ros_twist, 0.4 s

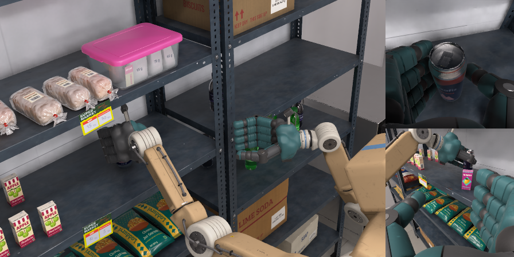R 566 -43 1379, 69 73 -4, 73 -69 -1, 84, tips 0 -57 180, 43 53 183, 14 53 183, -14 53 183, -43 53 183. L 913 181 1363, 87 -23 -44, -25 -97 1, 49, tips 0 37 179, 43 -37 184, 14 -37 184, -14 -38 184, -43 -37 184. Camera -362 987 2299, 64 -57 -52, -69 -72 -6

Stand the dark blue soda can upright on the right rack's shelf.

right_twist: {linear: {x: -0.001, y: -0.001, z: 0.000}, angular: {x: 0.00, y: 0.00, z: 0.00}}
right_gripper: {position: 0.085}
right_thumb: {thumb_x: 0.000, thumb_y: 0.000, thumb_z: 0.000}
right_index: {index_x: 0.000, index_y: 0.000, index_z: 0.000}
right_middle: {middle_x: 0.000, middle_y: 0.000, middle_z: 0.000}
right_ring: {ring_x: 0.000, ring_y: 0.000, ring_z: 0.000}
right_little: {little_x: 0.000, little_y: 0.000, little_z: 0.000}
left_twist: {linear: {x: -0.091, y: 0.016, z: 0.029}, angular: {x: 0.00, y: 0.00, z: -0.12}}
left_gripper: {position: 0.034}
left_thumb: {thumb_x: 0.000, thumb_y: 0.014, thumb_z: 0.003}
left_index: {index_x: 0.000, index_y: -0.004, index_z: 0.001}
left_middle: {middle_x: 0.000, middle_y: -0.009, middle_z: 0.001}
left_ring: {ring_x: 0.000, ring_y: -0.004, ring_z: 0.001}
left_little: {little_x: 0.000, little_y: -0.004, little_z: 0.001}
